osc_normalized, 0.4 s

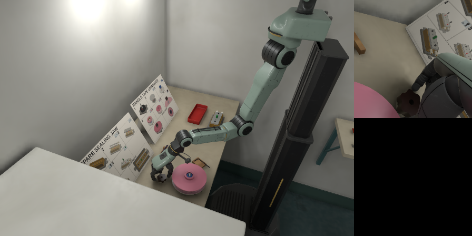R 520 372 25, 0 0 -100, 82 58 0, 38, tips 20 17 149, 20 95 150, 8 52 89, -13 48 79. Camera 220 1140 1052, 22 -76 -61, -95 -30 3

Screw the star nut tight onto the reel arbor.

[0.000, 0.000, -0.014, 0.000, 0.000, 0.000, 0.41, 0.000, 0.031, 0.000, 0.000, -0.020, 0.000, 0.000, 0.000, 0.000, 0.000, 0.000, 0.000]
